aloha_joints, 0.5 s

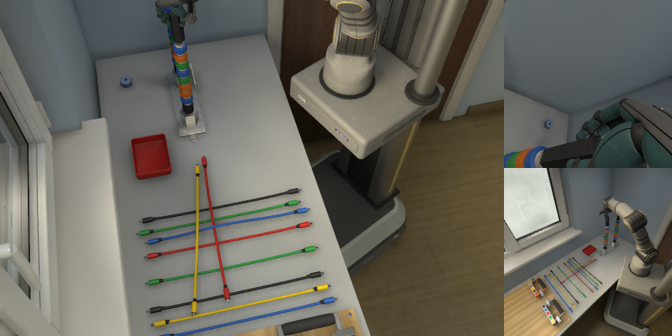R joints -44 29 -93 102 11 45 10, 397 -288 398, -18 -10 -98, 50 -87 0, 21, tips 13 21 104, 20 54 105, 5 55 106. Torso joints 576. Base. Camera 915 683 1344, -35 -45 -82, -79 61 0
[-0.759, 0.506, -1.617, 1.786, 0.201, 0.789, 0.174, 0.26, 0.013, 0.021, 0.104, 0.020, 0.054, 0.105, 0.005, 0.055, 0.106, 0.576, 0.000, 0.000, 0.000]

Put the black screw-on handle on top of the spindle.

[-0.752, 0.509, -1.607, 1.792, 0.203, 0.781, 0.175, 0.08, 0.013, 0.036, 0.100, 0.019, 0.047, 0.103, 0.005, 0.046, 0.102, 0.576, 0.000, 0.000, 0.000]
